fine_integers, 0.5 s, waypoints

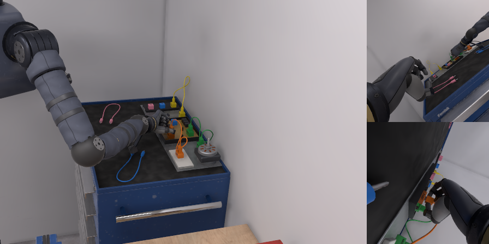R 561 -314 44, 84 -39 -38, 40 91 -5, 6, tips 14 33 107, 18 62 109, 6 45 63, -10 43 56, -22 42 51. L 365 115 123, 50 -55 -67, -44 50 -74, 8, tips 17 -30 106, 18 -64 108, 6 -43 74, -10 -40 66, -21 -39 60. Base. Camera -523 -1375 841, 65 61 -45, 70 -71 6
56145,-31371,4376,3721,19378,-3219,603,1427,3277,10659,1756,6221,10876,646,4538,6301,-983,4342,5612,-2188,4191,5092,36539,11508,12285,-9386,24531,-10908,848,1727,-3017,10644,1756,-6418,10779,612,-4310,7396,-981,-4022,6597,-2133,-3884,5958,0,0,0

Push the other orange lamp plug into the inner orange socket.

56178,-31402,5318,4410,19709,-2920,1513,1504,2568,10667,1741,6923,10805,646,4438,6601,-983,4243,5812,-2188,4091,5192,36695,11428,12252,-9400,24548,-10892,887,1706,-3021,10655,1741,-6371,10758,608,-4328,7426,-986,-4017,6602,-2109,-3887,5963,-9,0,-4
